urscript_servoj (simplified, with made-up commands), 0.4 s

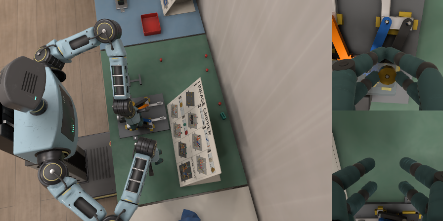R joints 75 56 -81 121 -100 92 65, 404 -191 110, 0 -2 -100, -100 1 0, 30, tips 18 -23 131, 19 23 131, -19 23 131, -19 -23 131. L joints 111 11 -125 117 -96 57 17, 373 18 63, 18 1 -98, 6 -100 0, 0, tips 19 2 130, 19 -7 131, -19 -17 130, -19 17 130. Torso joints 705. Base. Camera 444 -463 1371, 5 36 -93, 98 -18 -2
right: servoj([1.3043, 0.9735, -1.4157, 2.1058, -1.7475, 1.6074, 1.1337])
right: rq_move(187)
right: set_thumb([0.018, -0.023, 0.131])
right: set_index([0.019, 0.023, 0.131])
right: set_middle([-0.019, 0.023, 0.131])
right: set_ring([-0.019, -0.023, 0.131])
left: servoj([1.9349, 0.1965, -2.1801, 2.0371, -1.6709, 0.9933, 0.3014])
left: rq_move(255)
left: set_thumb([0.019, 0.002, 0.130])
left: set_index([0.019, -0.007, 0.131])
left: set_middle([-0.019, -0.017, 0.130])
left: set_ring([-0.019, 0.017, 0.130])
set_torso([0.705])
set_base([0.000, 0.000, 0.0000])

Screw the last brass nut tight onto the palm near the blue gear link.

right: set_index([0.019, 0.023, 0.132])
right: set_middle([-0.019, 0.023, 0.132])
left: servoj([1.9417, 0.2250, -2.1903, 2.0588, -1.7007, 0.9311, 0.0031])
left: set_thumb([0.019, -0.019, 0.116])
left: set_index([0.019, 0.025, 0.107])
left: set_middle([-0.019, 0.017, 0.111])
left: set_ring([-0.019, -0.017, 0.111])
set_base([0.000, 0.000, 0.0001])
